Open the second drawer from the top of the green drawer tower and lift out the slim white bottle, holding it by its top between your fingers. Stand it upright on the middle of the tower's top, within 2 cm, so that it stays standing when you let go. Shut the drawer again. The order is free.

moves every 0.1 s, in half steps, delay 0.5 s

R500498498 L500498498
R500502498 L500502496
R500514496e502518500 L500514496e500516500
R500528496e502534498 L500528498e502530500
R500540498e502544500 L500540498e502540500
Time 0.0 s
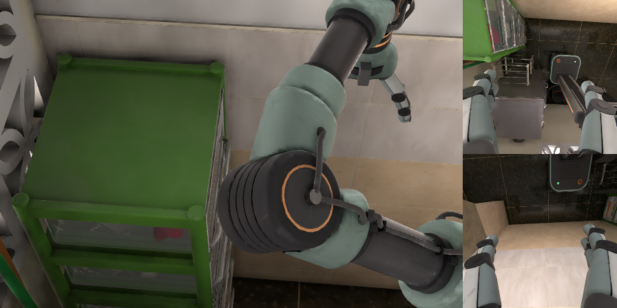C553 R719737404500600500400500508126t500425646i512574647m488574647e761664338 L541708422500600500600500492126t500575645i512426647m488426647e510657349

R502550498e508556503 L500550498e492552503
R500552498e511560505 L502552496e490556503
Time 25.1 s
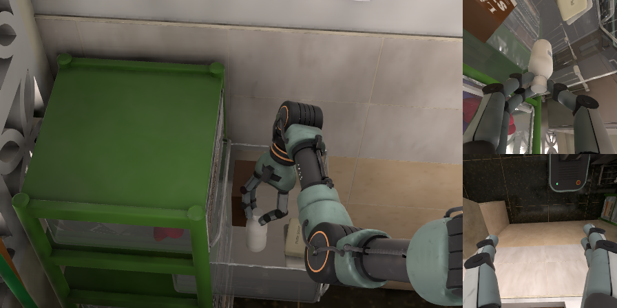C553 R719727404500600500400500508126t500425646i512574647m488574647e761654337 L508821448467588467570500429013t500516645i512484647m488489646e540759389

L500494498500502500500
L501484508502510498500
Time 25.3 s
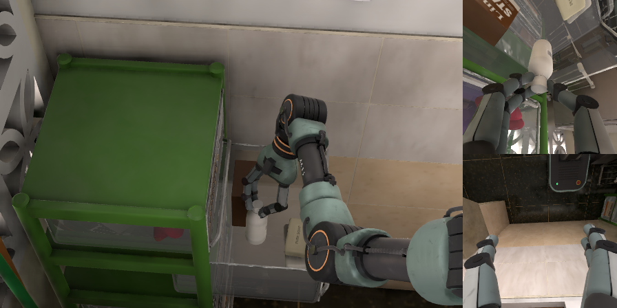C553 R719727404500600500400500508126t500425646i512574647m488574647e761654337 L508818450465588469566500425013t500516645i512484647m488489646e540759390

L504470520502520498500
L505456532502528498500
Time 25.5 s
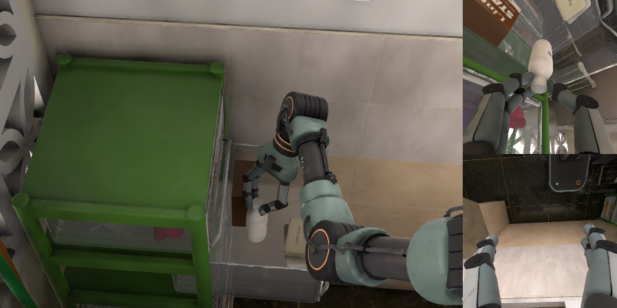C553 R719727404500600500400500508126t500425646i512574647m488574647e761654337 L509818451464588469565500424013t500516645i512484647m488489646e541759390

L506446540504534498500
L505436546504538498500
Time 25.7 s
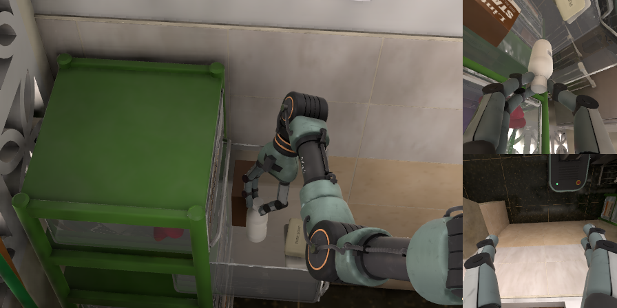C553 R719727404500600500400500508126t500425646i512574647m488574647e761654337 L509818451464588469565500424013t500516645i512484647m488489646e541759390

L505428548504540498500
L503420550502540498500
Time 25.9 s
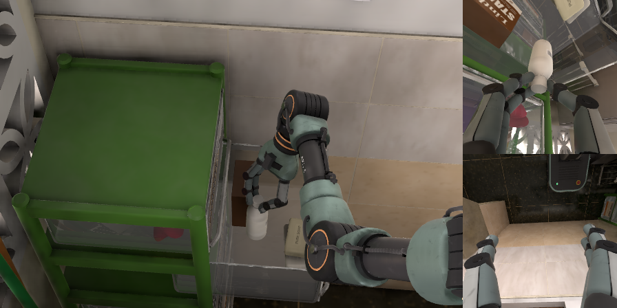C553 R719727404500600500400500508126t500425646i512574647m488574647e761654337 L509816452464589472562500421013t500516645i512484647m488489646e540759390

L501414552502540498500
L499414550502538500500
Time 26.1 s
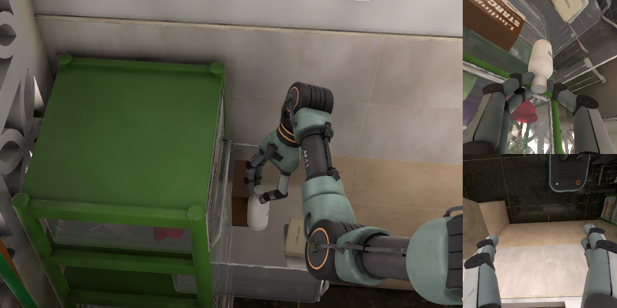C553 R719727404500600500400500508126t500425646i512574647m488574647e761654337 L509811456462589476553500415013t500516645i512484647m488489646e541758390

L495408551502538500500
L491406547500538500500
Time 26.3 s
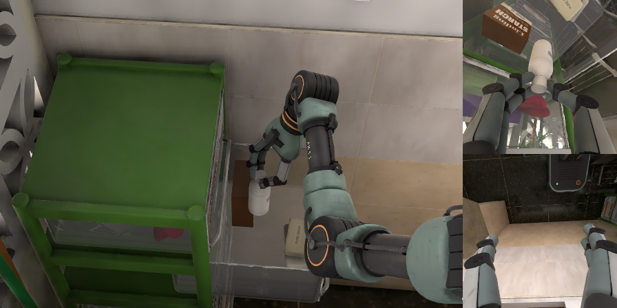C553 R719727404500600500400500508126t500425646i512574647m488574647e761654337 L510805461459590483540501408013t500516645i512484647m488489646e540758391

L487404546500540500500
L482406540502538500500
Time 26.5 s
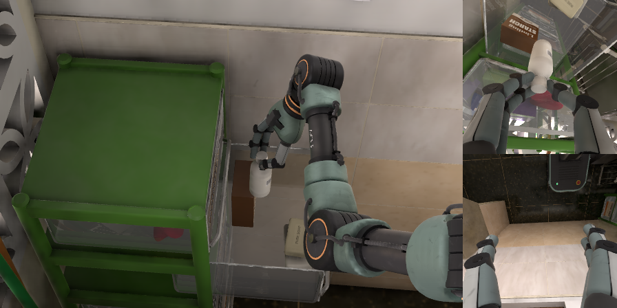C553 R719727404500600500400500508126t500425646i512574647m488574647e761654337 L510796467458590490526501403013t500516645i512484647m488489646e540756394

L475404535502536500500
L465402528502532500500
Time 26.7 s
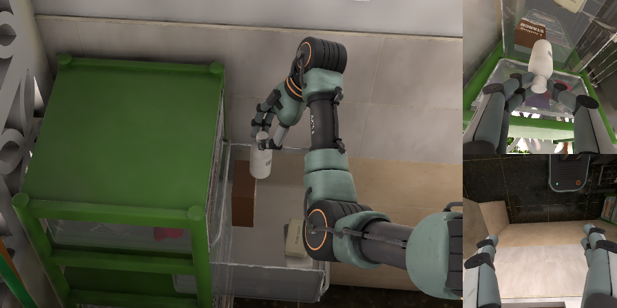C553 R719727404500600500400500508126t500425646i512574647m488574647e761654337 L510787473457590496512502401013t500516645i512484647m488489646e540754397

L454406519502526500500
L437410508502516500500
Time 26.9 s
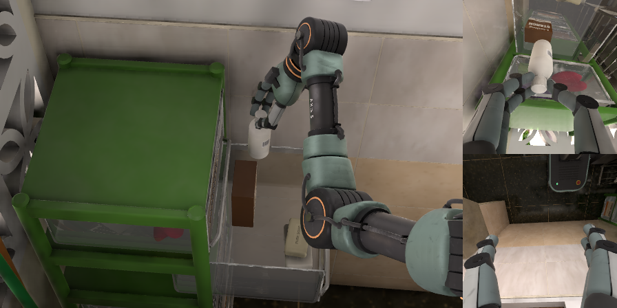C553 R719727404500600500400500508126t500425646i512574647m488574647e761654337 L509777478457590502498501400013t500516645i512484647m488489646e539750401

L421420496500508500500
L410438483500498500500
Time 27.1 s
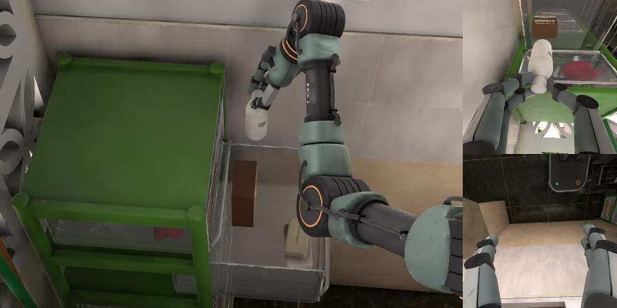C553 R719727404500600500400500508126t500425646i512574647m488574647e761654337 L507767483458590509484502401013t500516645i512484647m488489646e537746404

L401452474500490502500
L398470466500482502500i500522491
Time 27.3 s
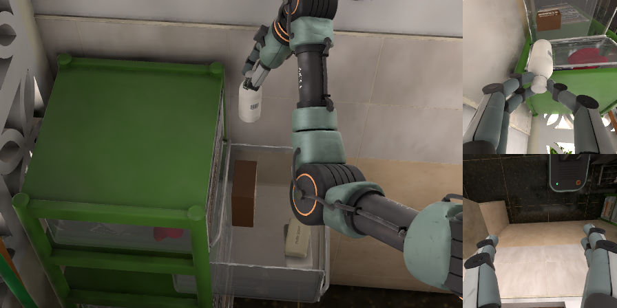C553 R719727404500600500400500508126t500425646i512574647m488574647e761654337 L503757486460591514473503404013t500516645i512484647m488489646e534741407

L395482460500478500500
L397492456500476500500
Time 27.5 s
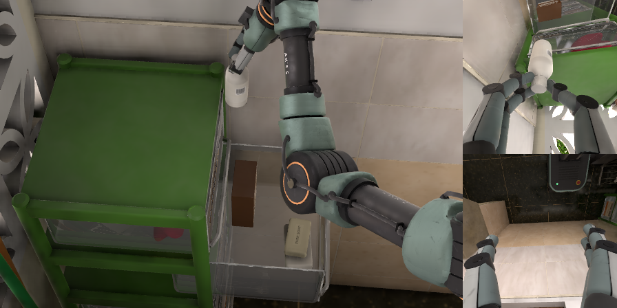C553 R719727404500600500400500508126t500425646i512574647m488574647e761654337 L496748487461591516469503405013t500516645i512484647m488489646e530735408

L401500452500476502500
L409508451500478502500
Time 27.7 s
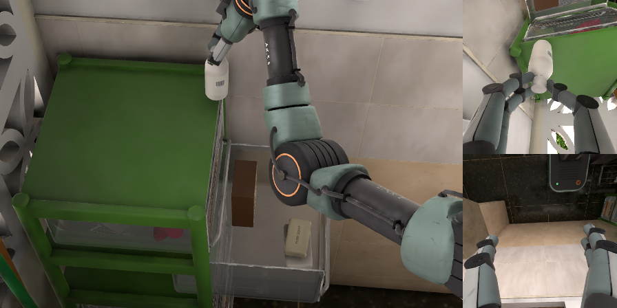C553 R719727404500600500400500508126t500425646i512574647m488574647e761654337 L486743485460591515470503405013t500516645i512484647m488489646e526729409

L419514452500478502500
L433518459500482502500
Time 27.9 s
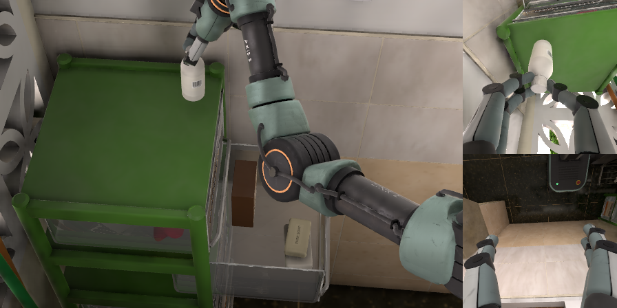C553 R719727404500600500400500508126t500425646i512574647m488574647e761654337 L475740482459591512477502403013t500516645i512484647m488489646e522725408

L450522465500486502500
L472524479500492500500
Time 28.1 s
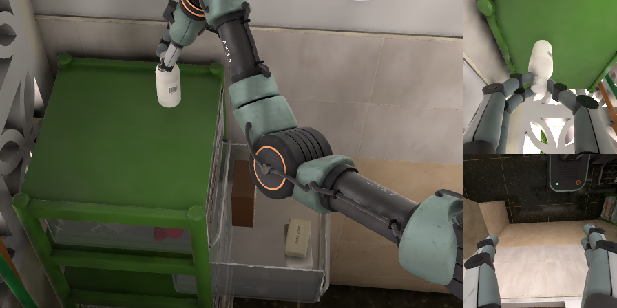C553 R719727404500600500400500508126t500425646i512574647m488574647e761654337 L464740477459591508485502401013t500516645i512484647m488489646e519720407

L493524491
L502520498
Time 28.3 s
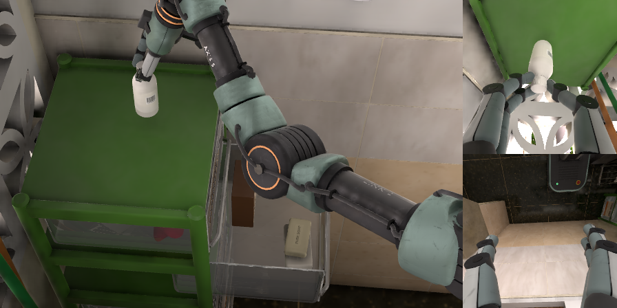C553 R719726404500600500400500508126t500425646i512574647m488574647e761654337 L454741473458591505493502400013t500516645i512484647m488489646e516717406

L504518498
L504510498
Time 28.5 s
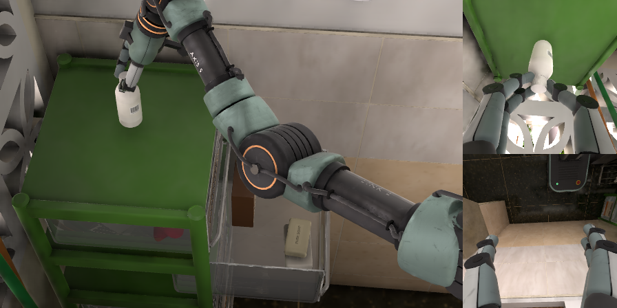C553 R719726404500600500400500508126t500425646i512574647m488574647e761654337 L447744469458591502500502400013t500516645i512484647m488489646e514715405

L502504496t500477489i500523490m500516493
L502500496
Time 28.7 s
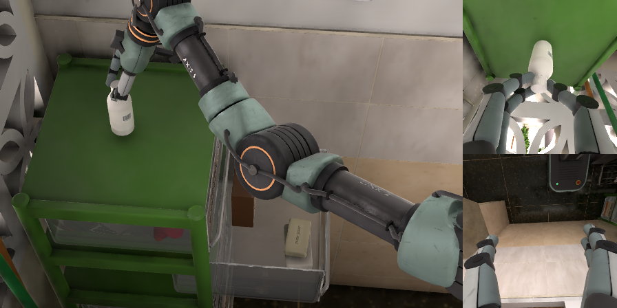C553 R719726404500600500400500508126t500425646i512574647m488574647e761654337 L444747467458591501502502400013t500516645i512484647m488489646e514715404

hold
hold
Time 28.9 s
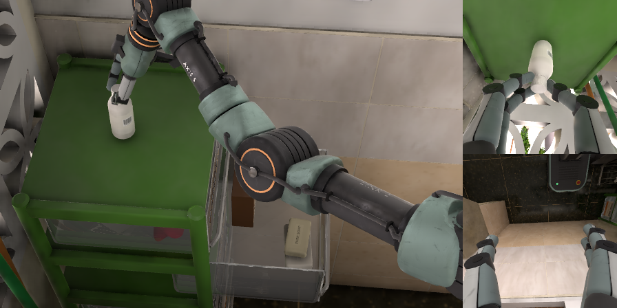C553 R719727404500600500400500508126t500425646i512574647m488574647e761654337 L444749467458591501502502400013t500516645i512484647m488489646e514716403

hold
hold
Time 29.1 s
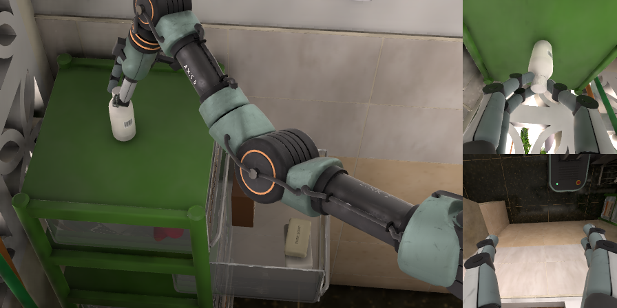C553 R719727404500600500400500508126t500425646i512574647m488574647e761654337 L445751467458591501502502400013t500516645i512484647m488489646e514717403

L504496498
hold
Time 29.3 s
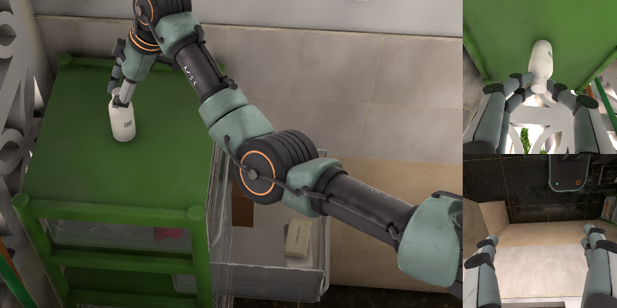C553 R719726404500600500400500508126t500425646i512574647m488574647e761654337 L444751467458591501502502400013t500516645i512484647m488489646e514717403

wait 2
Lt500488496i500512496m500508497
Lt500500499i500501500m500501500
L502498498t500501500i500499500m500499500
Lt500502500i500497500m500497500
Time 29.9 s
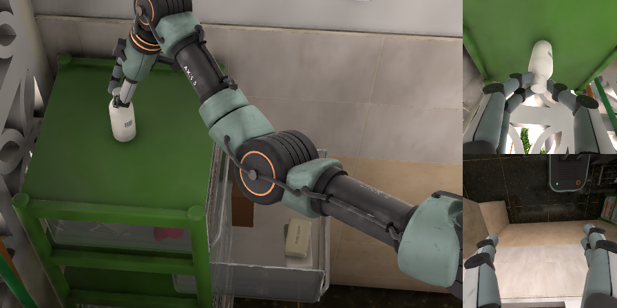C553 R719727404500600500400500508126t500425646i512574647m488574647e761654337 L445751467458591501502502400013t500516645i512484647m488489646e514717403

Lt500503500i500496500m500496500
Lt500508500i500492500m500489500
Lt500508500i500493499m500489500
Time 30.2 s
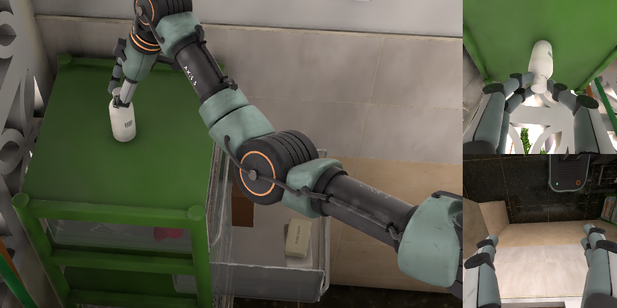C553 R719727404500600500400500508126t500425646i512574647m488574647e761654337 L445751467458591501502502400013t500517645i512484647m488488646e514717403

Li500496499m500492500
Lt500501500
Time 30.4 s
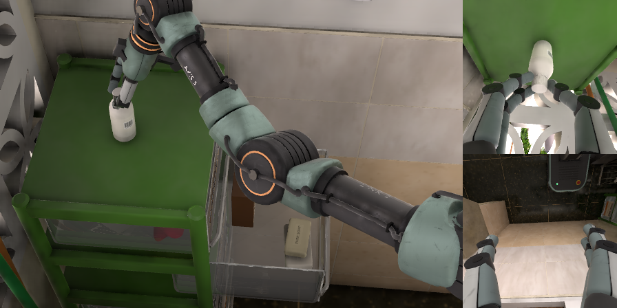C553 R719727404500600500400500508126t500425646i512574647m488574647e761654337 L445751467458591501502502400017t500519645i512483647m488487646e514717403

hold
L506492497
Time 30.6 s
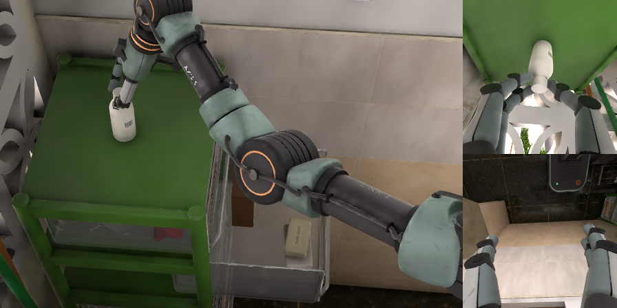C553 R719727404500600500400500508126t500425646i512574647m488574647e761654337 L445751467458591501502502400021t500520645i512480647m488485646e514717403

L510482497
L514470497
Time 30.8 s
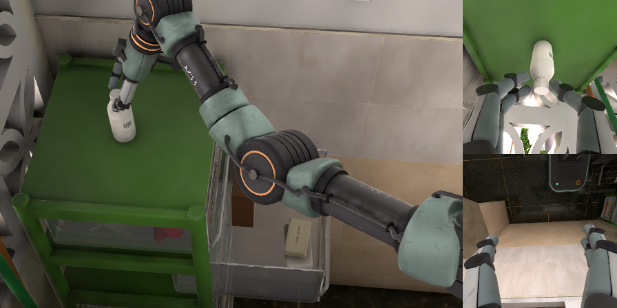C553 R719727404500600500400500508126t500425646i512574647m488574647e761654337 L445751467458591501502502400033t500526646i512476647m488477646e514717403

L518460496
L532466499
L549486503498500500500
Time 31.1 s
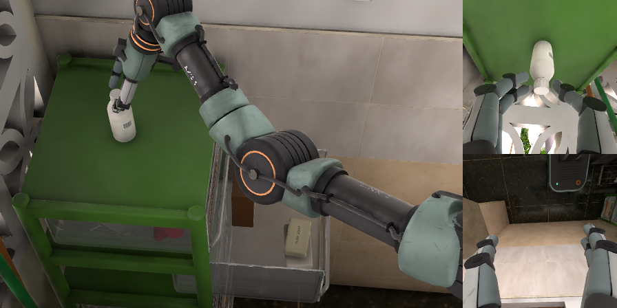C553 R719727404500600500400500508126t500425646i512574647m488574647e761654337 L445751467458591501502502400034t500527646i512475646m488475647e514717403

L567510505
L581528508498502500500
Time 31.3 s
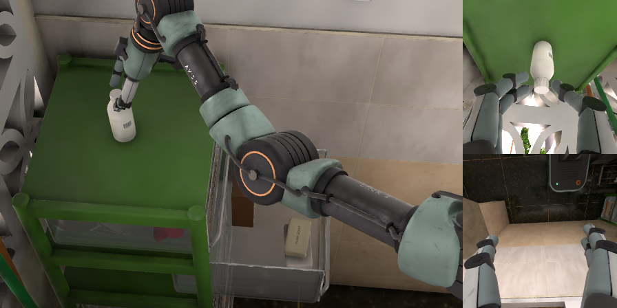C553 R719727404500600500400500508126t500425646i512574647m488574647e761654337 L446750467458591501502502400034t500526646i512475646m488475647e513717403

L589542507498504500500
L593552505498504500500
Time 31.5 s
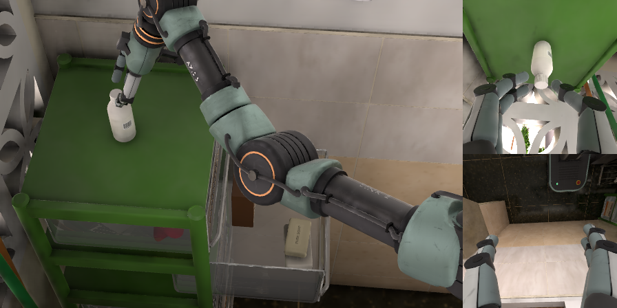C553 R719727404500600500400500508126t500425646i512574647m488574647e761654337 L447746467458591501502502400034t500526646i512475646m488475647e513717402

L595556502500504502500
L593558501502506502500
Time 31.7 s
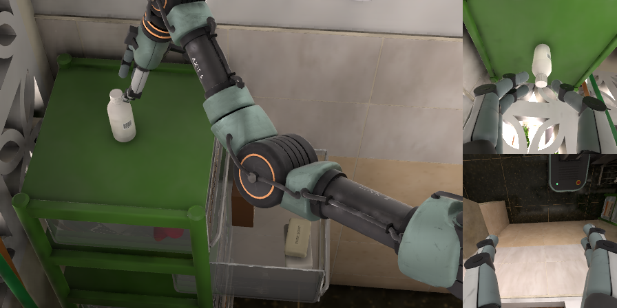C553 R719726404500600500400500508126t500425646i512574647m488574647e761654337 L452744467457590501502502400034t500526646i512475646m488475647e513719402

L592560497504506502500
L590560495504504502500
